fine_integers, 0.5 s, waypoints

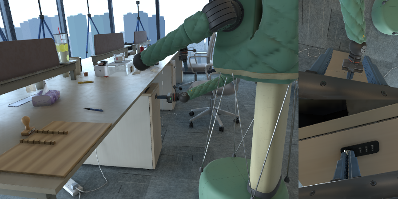R 737 -90 604, 87 49 0, 49 -87 0, 4. L 571 -253 822, -12 -7 -99, -49 87 0, 67. Base. Camera -412 1295 1140, 64 -71 -29, -75 -66 -5
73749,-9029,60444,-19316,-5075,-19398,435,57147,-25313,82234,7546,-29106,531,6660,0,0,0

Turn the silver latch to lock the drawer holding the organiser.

73331,-9241,60455,-19328,-5271,-19479,4435,57155,-25293,82223,7565,-29165,457,6660,-16,1,-4
